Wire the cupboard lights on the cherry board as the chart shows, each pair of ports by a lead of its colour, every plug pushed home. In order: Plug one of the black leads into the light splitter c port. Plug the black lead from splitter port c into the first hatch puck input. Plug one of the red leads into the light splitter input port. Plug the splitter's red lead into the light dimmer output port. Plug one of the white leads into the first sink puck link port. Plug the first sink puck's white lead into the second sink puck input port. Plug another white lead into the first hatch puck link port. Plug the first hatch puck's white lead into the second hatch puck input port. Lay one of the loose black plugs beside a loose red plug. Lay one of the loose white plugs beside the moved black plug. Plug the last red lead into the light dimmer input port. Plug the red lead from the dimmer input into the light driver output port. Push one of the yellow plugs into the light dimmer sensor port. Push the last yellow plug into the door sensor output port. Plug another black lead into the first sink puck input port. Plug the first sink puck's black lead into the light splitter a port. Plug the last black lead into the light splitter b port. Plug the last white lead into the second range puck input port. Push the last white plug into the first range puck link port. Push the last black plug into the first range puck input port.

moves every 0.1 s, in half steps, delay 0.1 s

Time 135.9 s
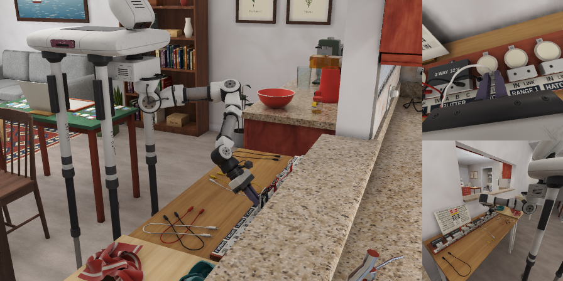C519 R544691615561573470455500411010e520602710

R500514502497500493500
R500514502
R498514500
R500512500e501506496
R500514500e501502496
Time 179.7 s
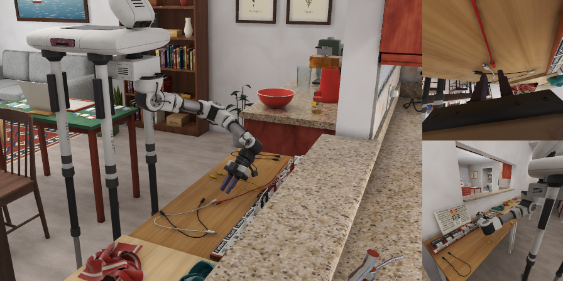C519 R511698655445571455563500423024e501639759

R479526477
R484532483
R491534491
R495530495
R498522498
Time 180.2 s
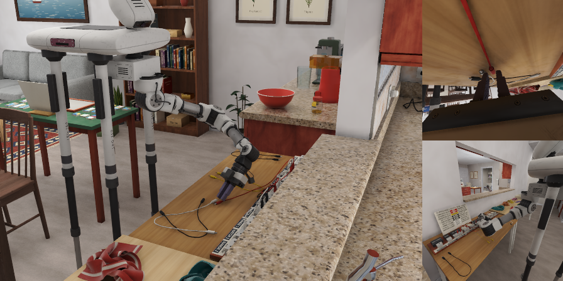C519 R507705651445571455563500423017e501643757

R502514500e500500500
hold
hold
R500500500
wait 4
R496500497
R493500495
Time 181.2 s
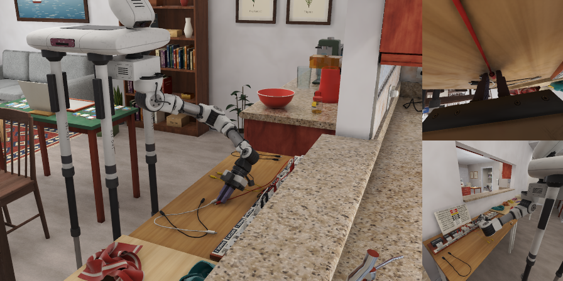C519 R507708651445571455563500423017e501644756

R491502495
R493502495
R496502497
R498502498
hold
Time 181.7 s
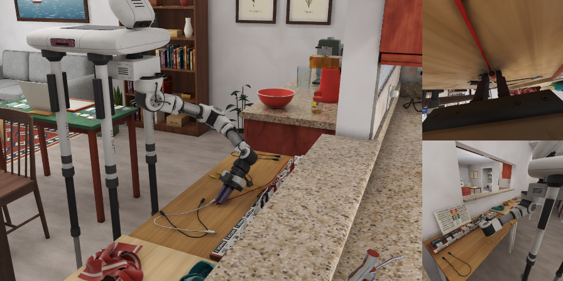C519 R505708650445571455563500423017e501644756

hold
hold
R500502500500498500483
hold
hold
hold
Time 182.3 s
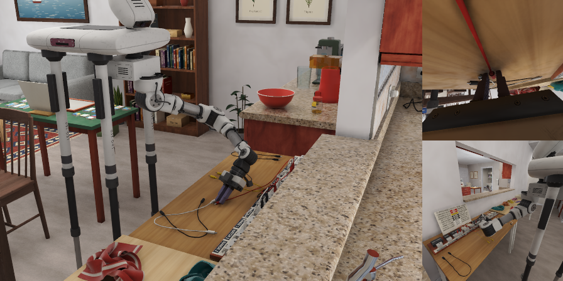C519 R505708650445571455564500423016e500644756

hold
hold
hold
hold
R500492500
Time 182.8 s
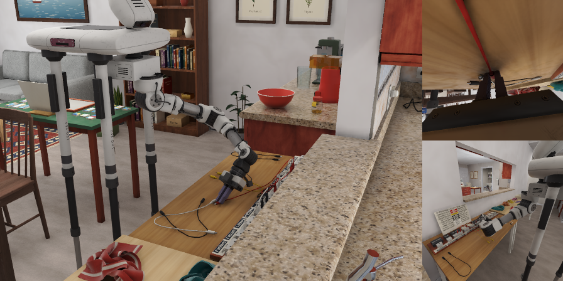C519 R505708650446571455564500423011e500644756

R501478504500502498500
R510458514502508488500
R522446528504514476500
R541434549504516470500e508428529
R561432568505518466500e501422536
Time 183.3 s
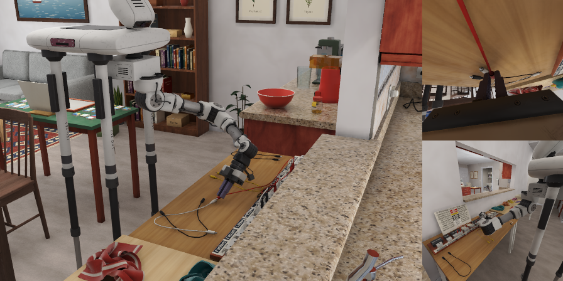C519 R507701652449575458560496420011e501639758

R573436582503520466500e490426543
R578448589503520466500
R581458593505520466500
R583464595505518466500e474452539
R585468596505518466500
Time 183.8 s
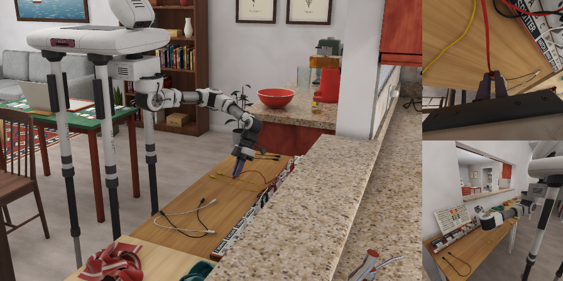C519 R526686672468589467543483411011e499622769

R587472596505518464500
R587478596505520464500e473472528
R589482596505520464500e472478528
R589484596505518466500e472482526
R591486597505518466500e472492524
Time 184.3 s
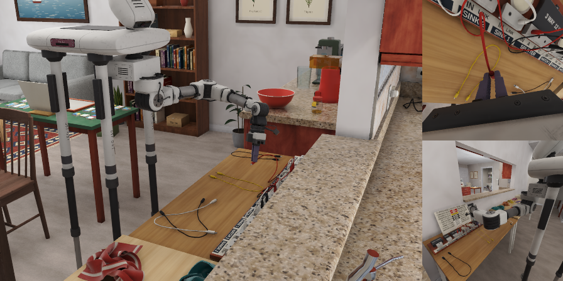C519 R546680694489596473523476406011e491614777

R591488597505518464500e475498520
R591490597505518464500e477500519
R591494595505518464500e477508517
R593500597505518464500e484518512
R593498593505518464500e487520508
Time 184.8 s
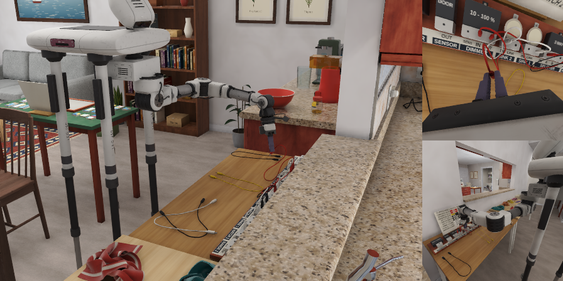C519 R571677721516596477498477403011e486614782

R591504595505518464500e493528503
R594508591503518464500e494536499
R594516591504518462500e501540494
R592524587506518462500e510548485
R591528582506518462500e520552477
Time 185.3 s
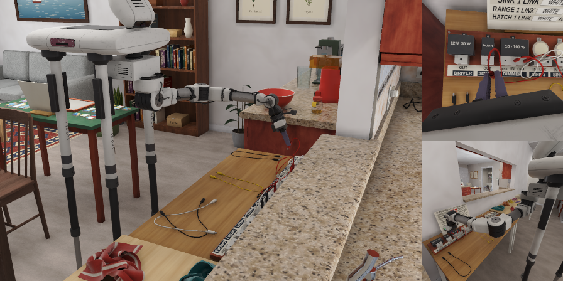C519 R595679744540588475476484404011e484621782

R579540564503518464500e518558472
R564544546503518466500
R541540522504514470500
R523532508503510478500
R510520500502506486500
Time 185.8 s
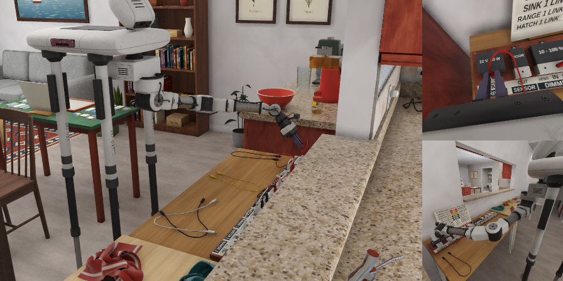C519 R613688759560574470458497409011e488634776

R504510499
R502504498
hold
hold
hold
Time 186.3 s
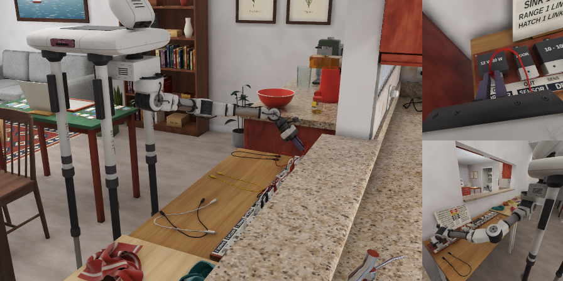C519 R614691759563571469455500410011e487638775

hold
R500506500
R498512500498500498500
R498516500
R500516502
R500514500
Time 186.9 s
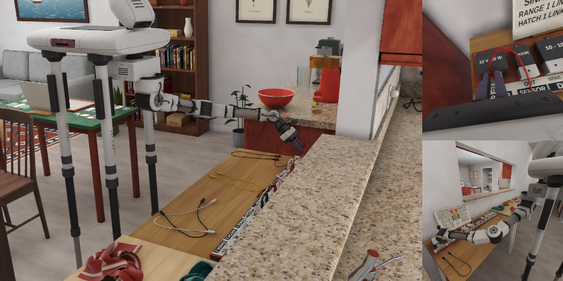C519 R614693759564570468455500411011e487640775

R500514500
R500514500
R500518500
R500522500
R500524500
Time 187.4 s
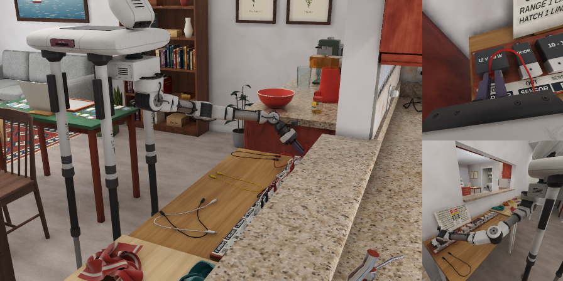C519 R614696759565569468455500411011e487641774

R500524500
R500526500
hold
hold
R498506500
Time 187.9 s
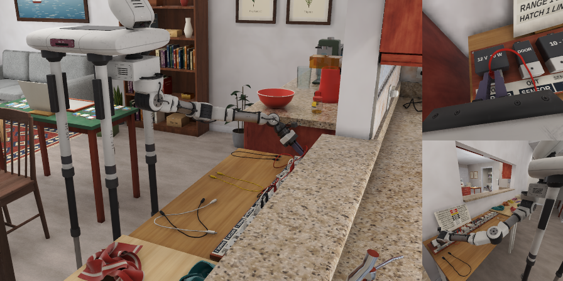C519 R614697759565569468455500411011e487643773

R498498500
R498496500
hold
hold
R500498500500500500500
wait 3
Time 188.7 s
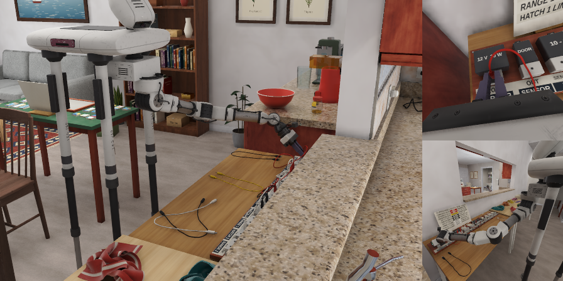C519 R614697759564570468456500410011e487642773

R498498500500500500513
hold
hold
hold
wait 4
R494488501
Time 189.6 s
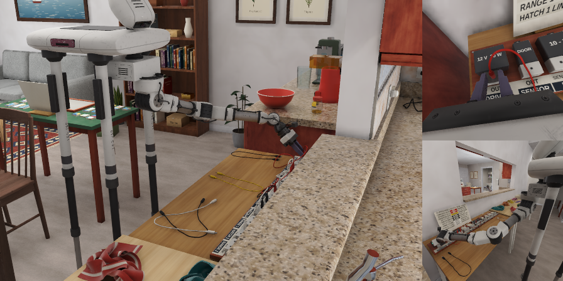C519 R614697759564570468456500410024e487642773

R483474504500500502500
R467458503505500509500
R450450497511502518500
R424444482518504529500e473426546
R399444471522504540500e473410544
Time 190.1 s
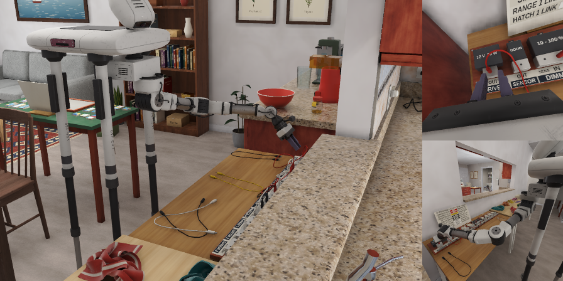C519 R606688759558576472455501411024e483637779

R383452458526506544500e479408535
R378464449525506546500e487414522
R377476443525506546500e499420510
R378482439525506546500
R376488435527506547500
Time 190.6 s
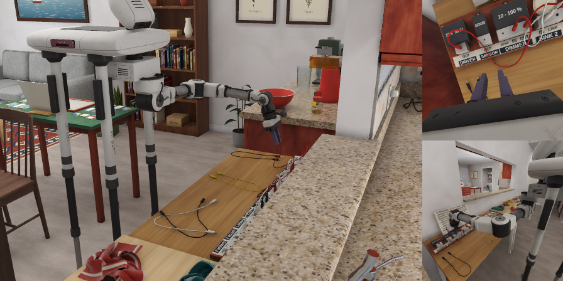C519 R580678749530595487451504413024e478616787

R377494433527504547500e529448480
R379502431525504546500e536454473
R381510434525504546500e544464466
R381520432525506546500
R385526430527506547500
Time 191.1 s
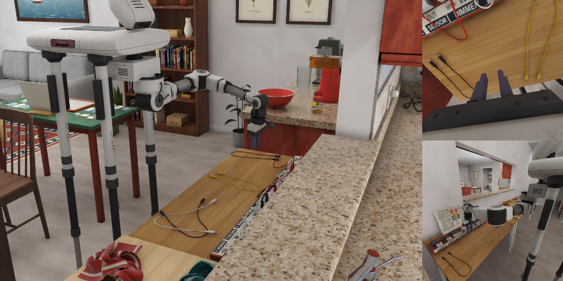C519 R549677733492599510446504416024e484603783

R391540433527506547500
R398552438525504546500e568526435
R418560451525504546500e572518422
R444560469526504544500e572520414
R470548485521504536500e555518427
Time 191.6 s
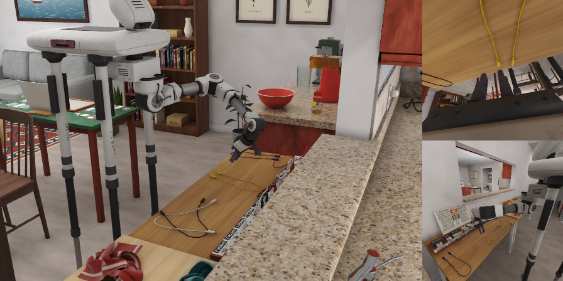C519 R523688719457584533441502419024e500606768

R487534494513502522500e536508447
R496520499506502511500e519498470
Re508502487
R500502500
hold
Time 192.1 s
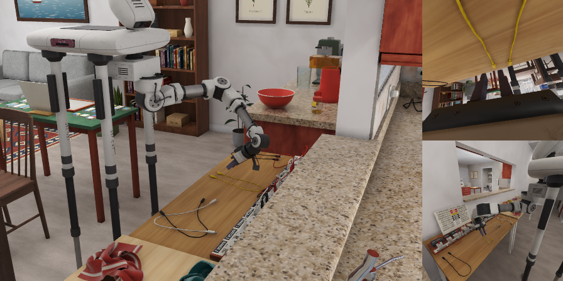C519 R519696717444570544439500421024e508609756

hold
hold
R489510506500498500500
R475522518
R453540533500496500500e479510535
R441550542e474512539
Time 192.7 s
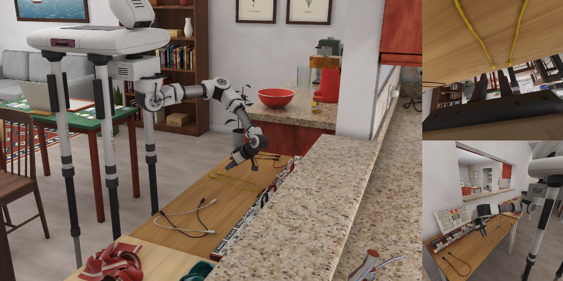C519 R516698718444570543439500420024e507610758

R452546535500496500500
R473532520
R491518507
R495512503
hold
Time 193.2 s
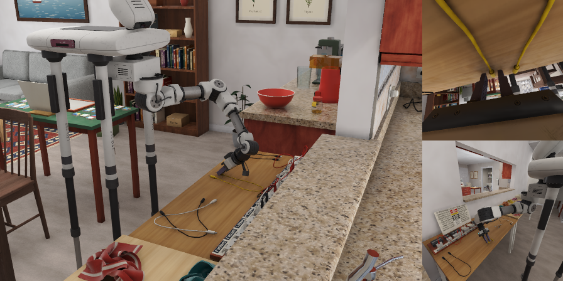C519 R507707725443570542441500419024e503613764

hold
R500502500500500500476
hold
hold
hold
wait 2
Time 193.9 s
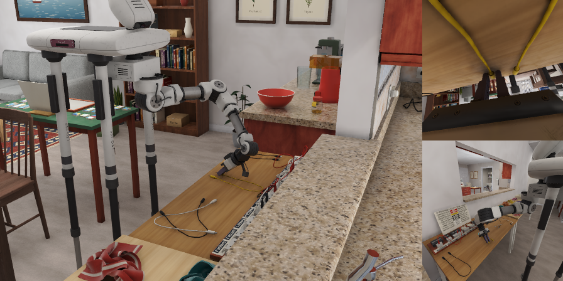C519 R507708725442570542441500419015e503614764

hold
hold
R502490502
R504476501498500498500
R512456500492498487500
R524442500485498476500
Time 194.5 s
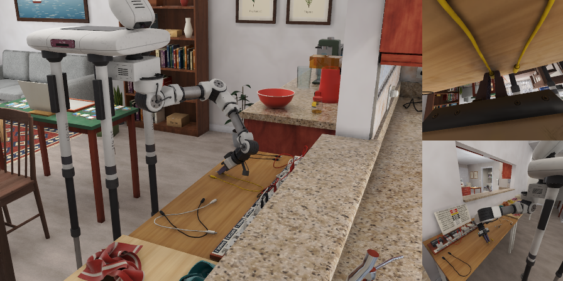C519 R507706725443571541441500419010e503612765

R552426502479496464500e455426546
R581418502476496458500
R605424504473494453500
R619436504471496451500
R629450505471496451500e456482534
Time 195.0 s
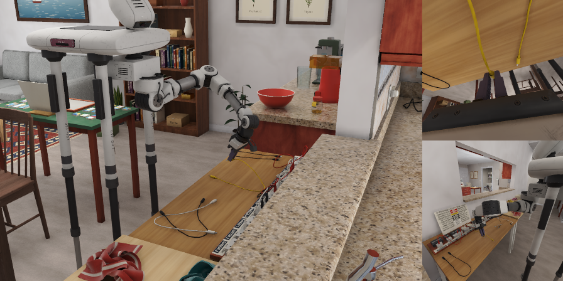C519 R523688725467591525444502417010e492597775

R635460506473496451500e468496526
R639472507473496451500e477512521
R643480505471496449500e483534520
R643492505471496449500e489550517
R643502505471496449500e497558510
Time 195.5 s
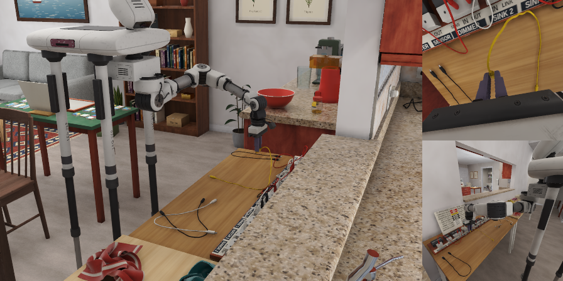C519 R557679726507600500449503414010e485597782

R641518503471496449500
R635530500471494449500
R612540497471494451500e498592500
R583546496473496453500e486590502
R551544496479496463500e479576503
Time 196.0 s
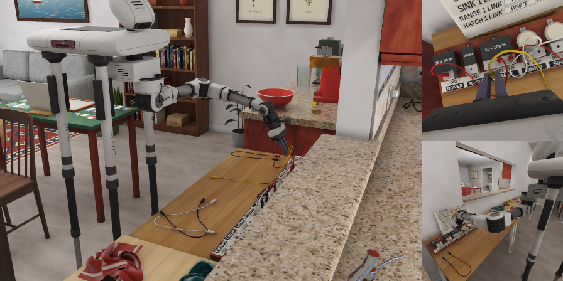C519 R590683726547585477454501411010e485616783

R527536494486498474500e486558500
R511524494492498487500e492534499
R505514497
hold
hold
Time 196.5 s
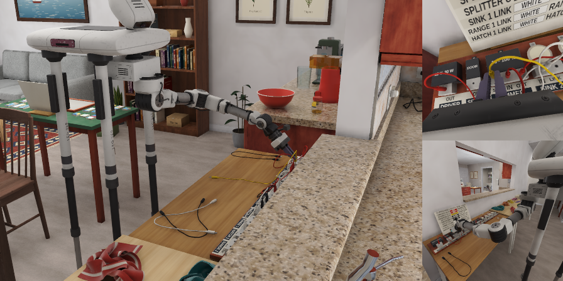C519 R598690725563571469456500410010e482628783

hold
R498502500
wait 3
R500506500499500496500
R500512500
R498514500499500496500
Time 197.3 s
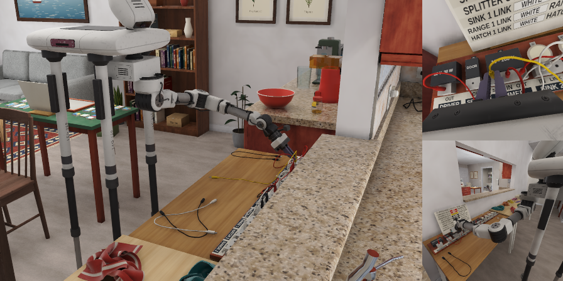C519 R598690725564570468456500410010e482629783

R498512500
R500512502
R500512502
R500516500
R500520500
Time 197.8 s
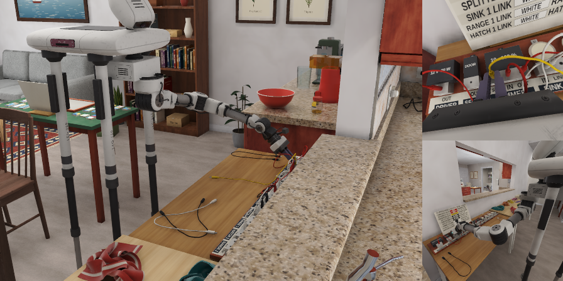C519 R597694725565569468456500410010e481632783

R498526500
R500528500
R500526500
R500528500
hold
